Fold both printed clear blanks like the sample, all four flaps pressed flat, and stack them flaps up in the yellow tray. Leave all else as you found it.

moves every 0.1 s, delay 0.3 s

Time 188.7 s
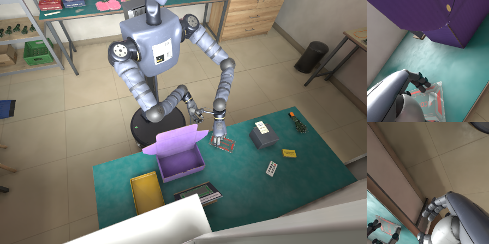C557 R541748417573500432500600500029t515525624i524569625m506569625r490540566l478539560e473697388 L560748381511599498497502600066t513493624i524410626m506414625r490460565l478461559e578694483

L498502501500482500500i500501500
L498502501500484500500
L498502501500488500500
L499502501500491500500
hold
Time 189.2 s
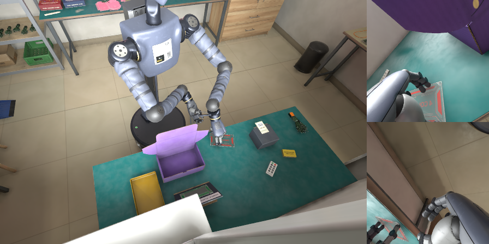C557 R541748417573500432500600500029t515525624i524569625m506569625r490540566l478539560e473697388 L560748382512599502464502593066t513493624i524410626m506414625r490460565l478461559e574698480

hold
L498502504500498500500
L496502508500497500500
L494502513500496500500
L492502518500495500500
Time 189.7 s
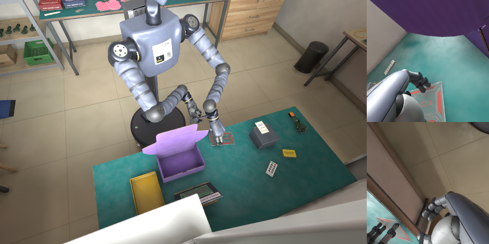C557 R541748417573500432500600500029t515525624i524569625m506569625r490540566l478539560e473697388 L559748383511599504452502588066t513493624i524410625m506414625r490460565l478461559e571699478

L491502521500495500500
L492502520501495500500t500504500m500496500e502503509
L494502515501496500500
L496502510501497500500
L498502506
